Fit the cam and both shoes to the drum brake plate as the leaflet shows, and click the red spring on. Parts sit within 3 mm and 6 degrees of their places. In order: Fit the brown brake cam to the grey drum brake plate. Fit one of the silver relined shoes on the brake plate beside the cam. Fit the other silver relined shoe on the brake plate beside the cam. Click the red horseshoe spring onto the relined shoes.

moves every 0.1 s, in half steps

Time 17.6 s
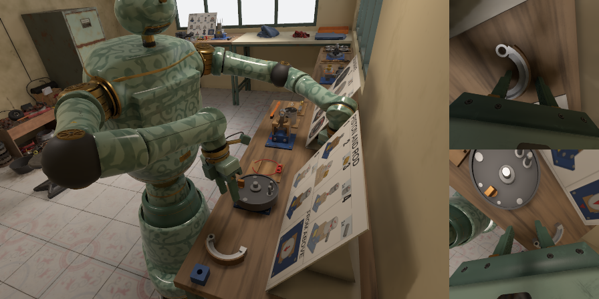C533 R492628379516599494568485428044e433557331 L581648431500600500558500418050e546580493

R481506455492434510500
R480506453492434510500
R480506453492434510500
R481506455495434511500
R481506455497434509500
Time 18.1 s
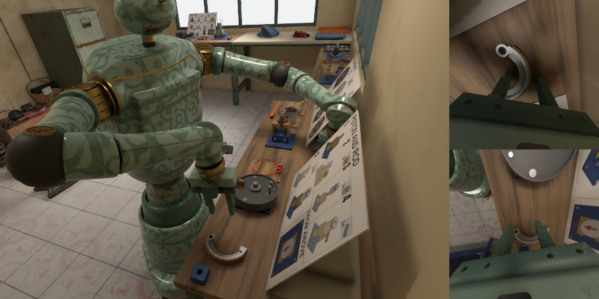C533 R486630366509600497598490482044e425553329 L581648431500600500558500418050e546580493

R480506453497434509500
R480506453497434509500
R481506455498436508500
R482506456500438507500
R484508463499446506500
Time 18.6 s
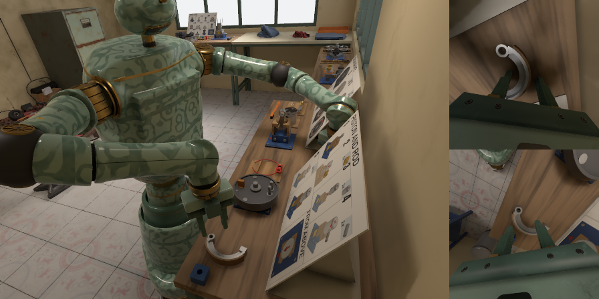C533 R481632354503600500591498542044e417551327 L581648431500600500558500418050e546580493

R487510470499456506500
R490516482501472504500
R496516491501486502500
R498510497500494500500
hold
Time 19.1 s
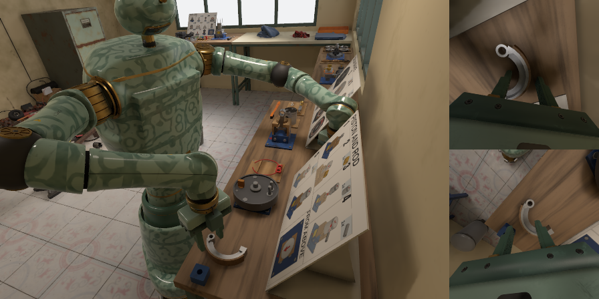C533 R479636349500600501578500562044e416552327 L581648431500600500558500418050e546580493

R498500501
hold
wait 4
L498498501500500500460
L498498501500500500460
L500498500500500500460
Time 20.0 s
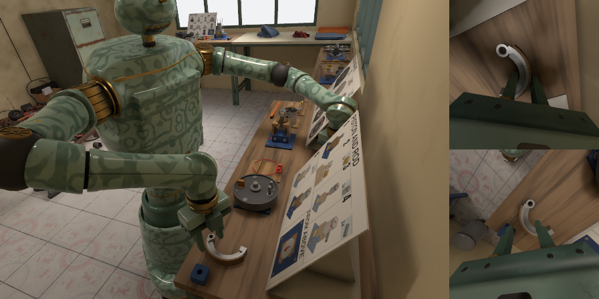C533 R479636349500600500579500562044e416552327 L581648431500600500558500418022e546580493

hold
hold
hold
L498496501
L498482501
L499460503499502498500
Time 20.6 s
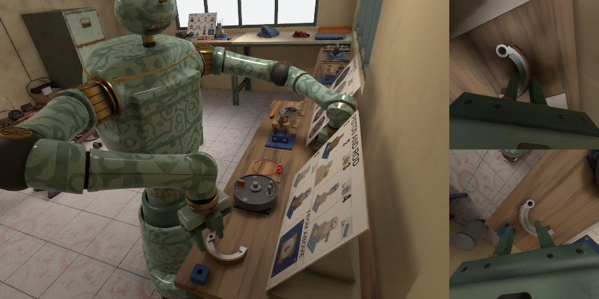C533 R479636349500600500579500562044e416552327 L581646431500600500558500418022e546580493

L501428504500512500500
L498412508500526500500
L498442511500546500500
L499494516503562501500
L497532517503570501500
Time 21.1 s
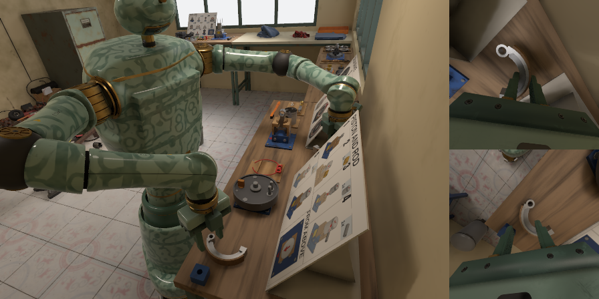C533 R479636349500600500579500562044e416552327 L581635434500600500522500402022e548571497

L492546517502570499500
L476540519500570500500
L458524520500568500500
L428492516500560500500
L404464513500550500500
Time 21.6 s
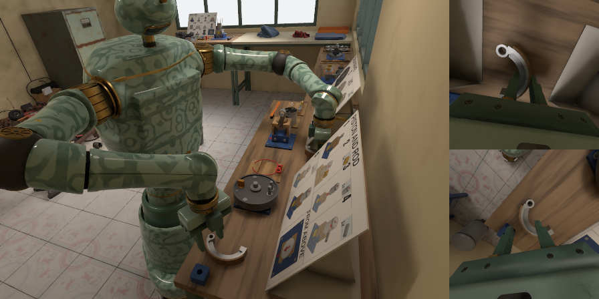C533 R480636349500600500579500562044e416552327 L569640438501600499462500408022e548573505

L393444501501534502500
L393438489501522502500
L395438475501512502500
L396440465
L398446451
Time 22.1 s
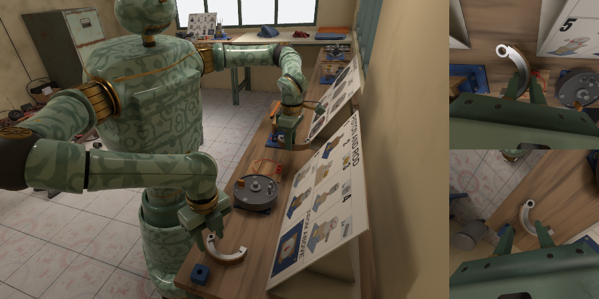C533 R479636349500600500579500562044e416552327 L543626434501600499448500415022e549566506

L401454437
L407466425501494502500
L412478415500492500500
L421492406500492500500
L429502401498494501500
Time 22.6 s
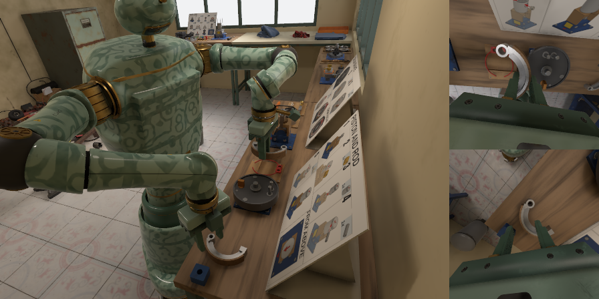C533 R479636349500600500579500562044e416552327 L517619411500600501452501412022e545563480

L437514395498492501500
L447524395497492499500
L460530411497494499500
L471530430497494499500
L483528458
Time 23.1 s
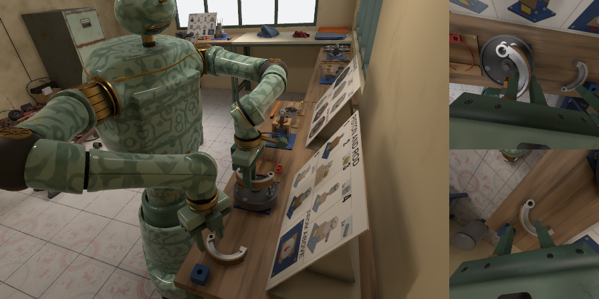C533 R479636349500600500579500562044e416552327 L506626388500600500457500410022e532568456

L493524483
L501514497
L501504502
hold
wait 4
L500502500
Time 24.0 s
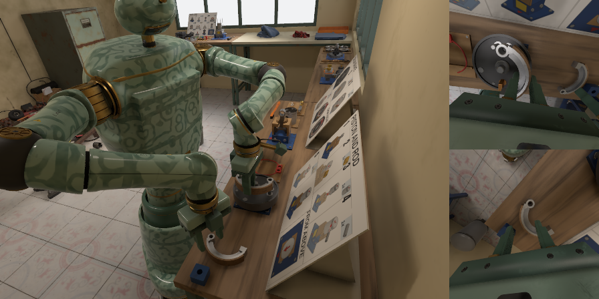C533 R479636349500600500579500562044e416552327 L506629387500600500457500410022e531570454

L498506501503500501500
L498508501
L499508503
L501508502
L501510502
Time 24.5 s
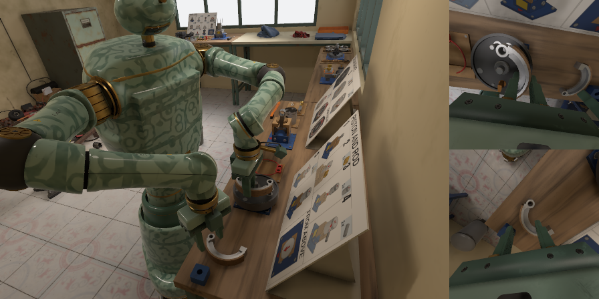C533 R479636349500600500579500562044e416552327 L506631387500600501457501410022e530571454

L500508500
L503508501
L503510501
L503510501
L502510499
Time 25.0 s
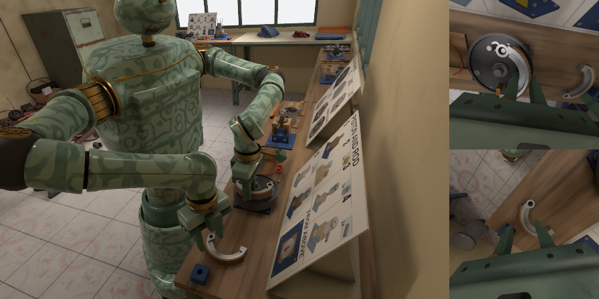C533 R479636349500600500579500562044e416552327 L506634387500600501457501410022e530573454

L502510499
L503508501
L501508502
L503508501
L503508501
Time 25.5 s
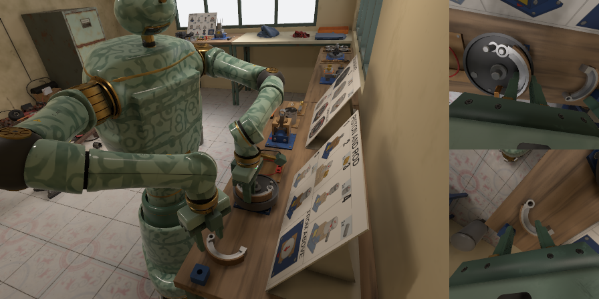C533 R479636349500600500579500562044e416552327 L506637387500600501457501410022e530574454

L500498500
hold
hold
hold
hold
hold
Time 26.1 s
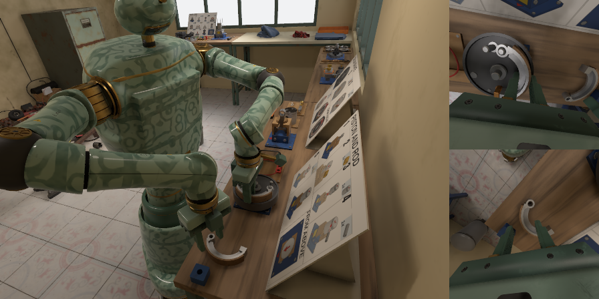C533 R479636349500600500579500562044e416552327 L506637387500600501457501410022e530574454

R500506500500500500506 L503498501500502500516
R500516500
R500532500
R501542502 L498496501
R501540502 L498484501
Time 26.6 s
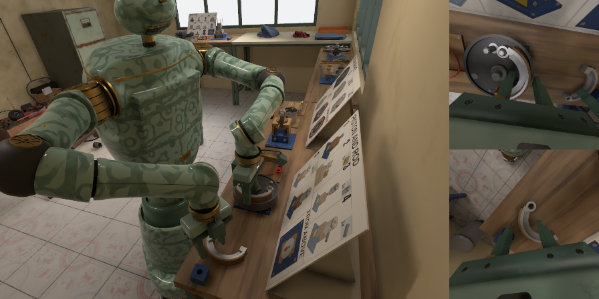C533 R480642349500600501579500562050e418555327 L506636387500600501457501410038e530574454

R500532500 L499466503499498498500
R498522501 L510444515
R498514501 L520430530498500497500
L541440552497500492500
R501500502 L555458569495500489500
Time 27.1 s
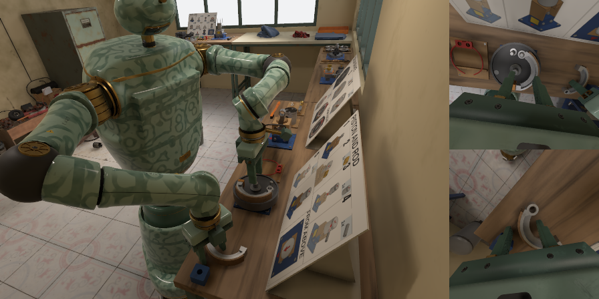C533 R479648349500600501579500562050e419559327 L513622395504600498457500410038e536565461

L563468578495500489500
L564472579496500488500
L563474581496500488500
L563474581496500488500
L564476579496500488500
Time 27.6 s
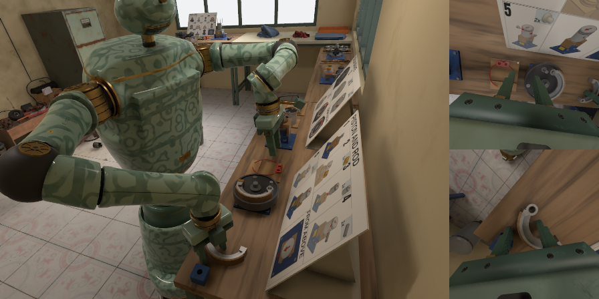C533 R480648349500600501579500562050e419559327 L530614416515599493457500410038e546559485

L566474581496500488500
L563474581495500489500
L564474579495500489500
L564474579496500488500
L563474581496500488500
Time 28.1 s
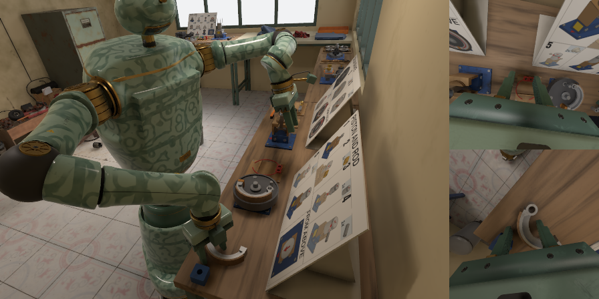C533 R480648349500600501578500562050e419559327 L547607437526596487457500410038e548555512

L563474581496500488500
L562474579496500488500
L554476567496500491500
L545480554497498492500
L531486537498498494500
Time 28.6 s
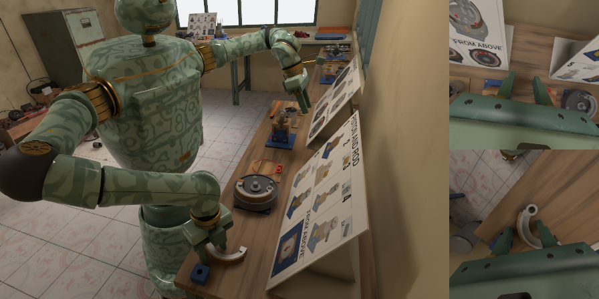C533 R480648349500600501578500562050e419559327 L562601454534593484457500410038e542555534

L517492525499500496500
L508496512
hold
hold
hold
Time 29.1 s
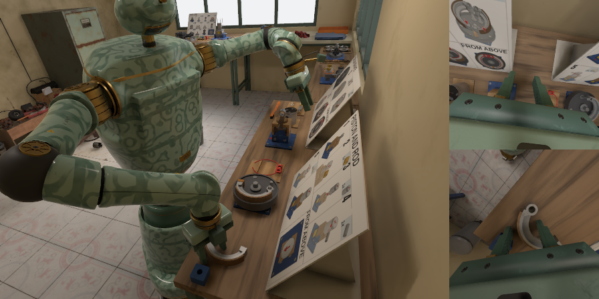C533 R480648349500600500578500562050e419559327 L563601457535592483457500410038e540555538

R500500500500500500460
R500500500500500500460
R498498501500500500468
hold
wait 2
R500496500
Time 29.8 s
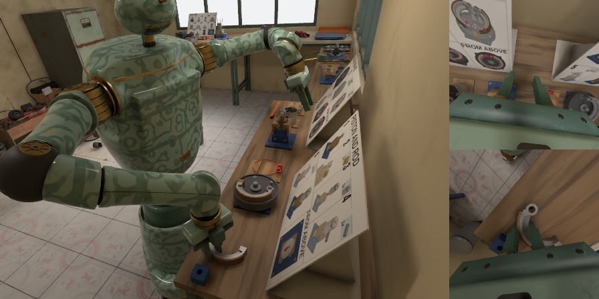C533 R480648349500600501578500562022e419559327 L563601457535592483457500410038e540555538

R500480500
R501460502500504500500
R507432514500520500500
R517414527500538500500
R524422539500554500500
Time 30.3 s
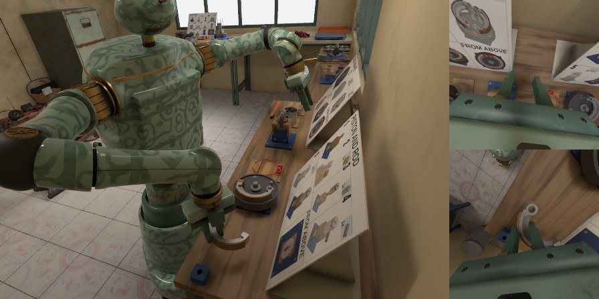C533 R482632353500600500589500545022e419553327 L563601457536592483457500410038e540555538

R529444546501566502500
R532464546501570502500
R532474546502570499500
R531482549502570499500
R531488549500570500500
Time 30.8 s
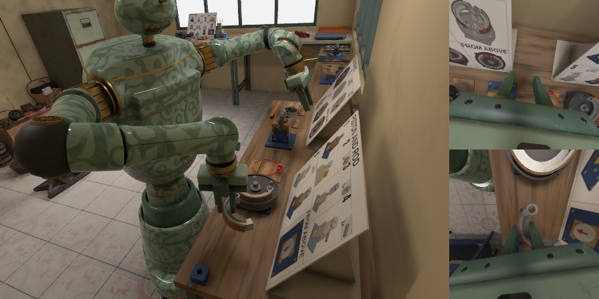C533 R490625364500600501599500488022e429550330 L563601457535592483457500410038e540555537

R533492548500570500500
R533494548501570497500
R532496546502572499500e544504521
R530498547500570500500e546504524 L498498501
R531498549500570500500
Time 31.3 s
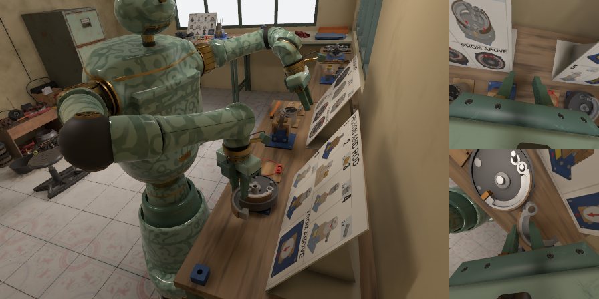C533 R500624378500600500566501425022e441552336 L563601457536592483457500410038e540555538

R530498547500570500500
R532498546500570500500
R532500546499570498500
R532498546499570498500
R532498546502570499500
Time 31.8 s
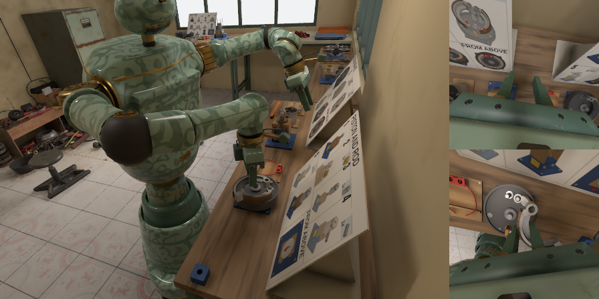C533 R509624391500600500505500400022e453556344 L563601457536592483457500410038e540555538

R531498549502572499500
R530500547500570500500
R532500546500570500500
R531500544500568500500
R527502540499560498500
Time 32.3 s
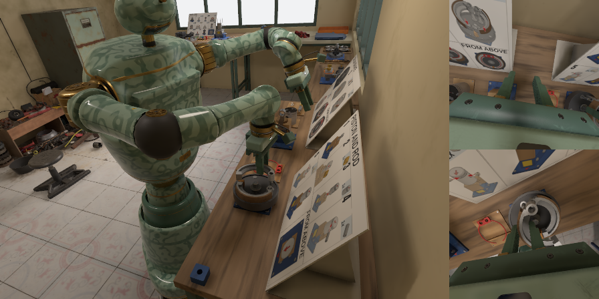C533 R518624403500600500444500417021e463561354 L563601457536592483457500410038e540555538

R520508532499548498500
R512516521500530500500
R504520509500514500500
R501514502
hold
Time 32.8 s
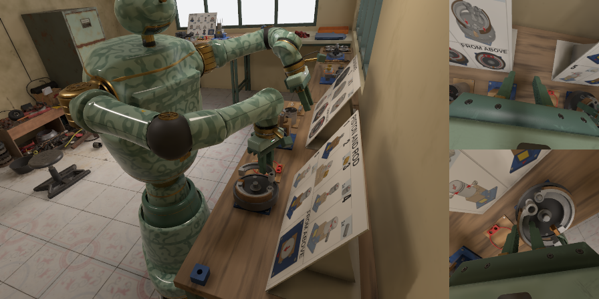C533 R520628407500600500429500430022e467564358 L563601457535592483457500410038e540555538

R498498501
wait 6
R499496498
hold
R498498501
hold
hold
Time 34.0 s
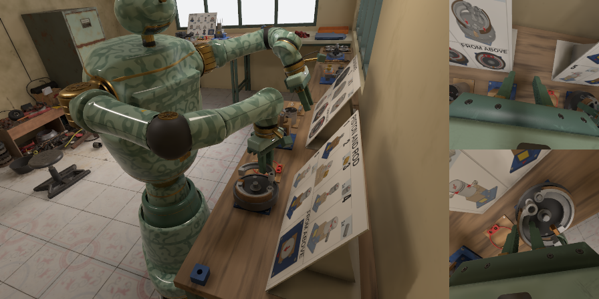C533 R520628407500600500429500430022e467564358 L563601457535592483457500410038e540555538

R498498501500502500500
R500500500
R501504502498504501500
R501508502
R498510501
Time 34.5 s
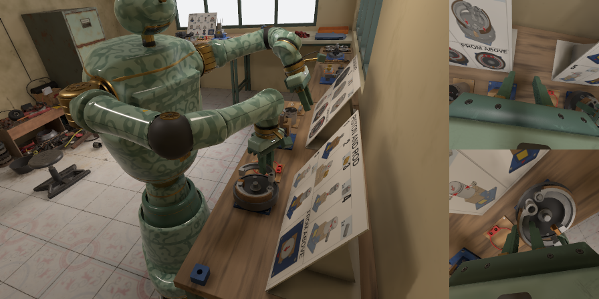C533 R520629407499600499427499431022e467565359 L563601457535592483457500410038e540555538

R498510501
R500510500
R500510500
R500510500
R497508499
